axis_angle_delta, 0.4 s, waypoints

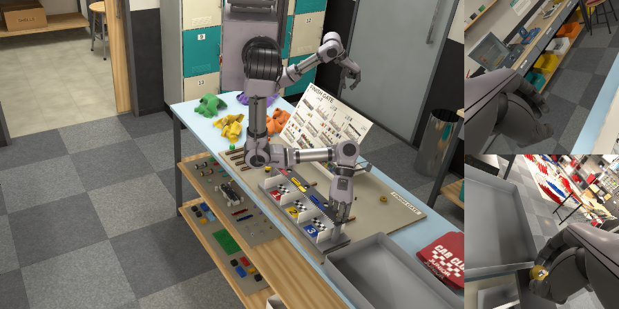R 345 -356 166, -2 -2 -100, -19 -98 3, 21, tips 15 29 124, 22 64 125, 5 65 125, -12 43 56, -28 40 51. L 479 329 325, 0 0 -100, -100 0 0, 17, tips 15 -31 124, 22 -62 126, 5 -63 125, -11 -40 66, -27 -38 59. Base. Camera -69 -1525 1203, 2 82 -57, 100 1 4

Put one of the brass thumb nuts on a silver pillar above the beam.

right position: -0.1 -0.1 0.2; rotation: 0.09 -0.08 -0.99 2.5; gripper: 0.6; thumb: 0.1 0.8 -0.2; index: 0.0 -0.4 -0.1; middle: 0.0 -0.5 -0.2; ring: 0.0 0.0 0.0; little: 0.0 -0.1 0.1
left position: -0.1 0.0 0.0; rotation: -0.65 0.74 -0.14 0.1; gripper: 1.7; thumb: 0.0 0.0 0.0; index: 0.0 0.0 0.0; middle: 0.0 0.0 0.0; ring: 0.0 0.0 -0.1; little: 0.0 0.0 0.0
